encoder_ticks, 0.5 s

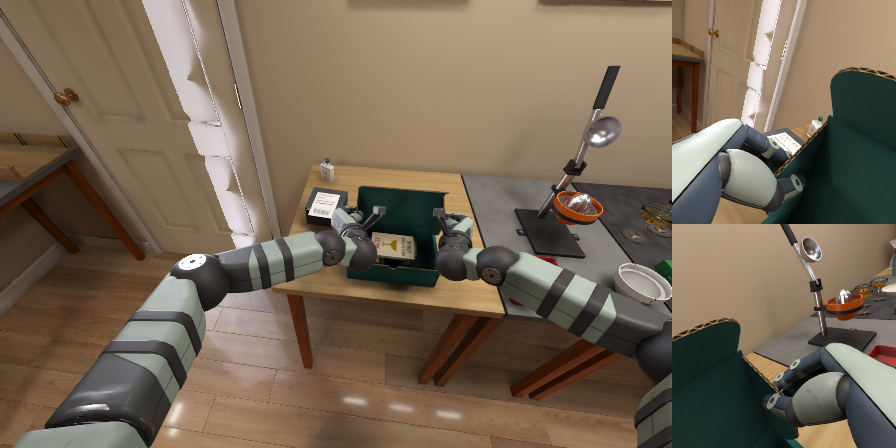R joints 80 43 88 98 24 68 11, 672 -194 178, 83 37 -43, 41 -91 1, 0, tips 14 34 104, 17 47 105, 3 46 105, -10 53 101. L joints 75 14 92 79 22 79 8, 685 25 163, 83 -38 -42, -42 -91 -1, 1, tips 13 -30 103, 17 -44 106, 3 -43 105, -10 -42 102. Torso joints 715. Base. Head 7 45. Camera 136 10 661, 70 9 -71, 12 -99 0
2953,2535,3053,3166,2320,2827,2170,0,14,34,104,17,47,105,3,46,105,-10,53,101,2900,2209,3093,2951,2300,2943,2136,1,13,-30,103,17,-44,106,3,-43,105,-10,-42,102,715,0,0,2048,2128,2556

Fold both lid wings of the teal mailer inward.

2918,2526,3030,3203,2316,2903,2214,0,14,45,100,17,39,102,3,42,103,-10,53,101,2919,2167,2915,2953,2179,3014,2261,0,12,-37,101,17,-35,103,3,-40,103,-10,-40,101,715,0,0,2048,2128,2556
